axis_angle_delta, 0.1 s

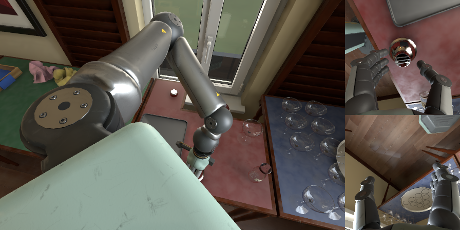R 424 -542 1082, 0 0 -100, 0 100 0, 126, tips 0 -75 145, 23 74 147, 0 74 147, -23 74 147. L 316 177 824, -1 0 -100, 95 30 -1, 65, tips 0 43 145, 23 -39 147, 0 -40 147, -23 -39 147. Base. Head 52 53. Camera 100 56 1486, 37 47 -80, 79 -62 0

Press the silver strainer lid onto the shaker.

right position: 0.0 0.0 0.0; rotation: -0.81 -0.58 -0.01 0.1
left position: 0.0 0.1 -1.4; rotation: -0.29 -0.95 -0.10 0.2; gripper: 6.0; thumb: 0.0 -0.6 0.0; index: 0.0 0.3 0.0; middle: 0.0 0.3 0.0; ring: 0.0 0.3 0.0
base: 0.0 0.0 0.0
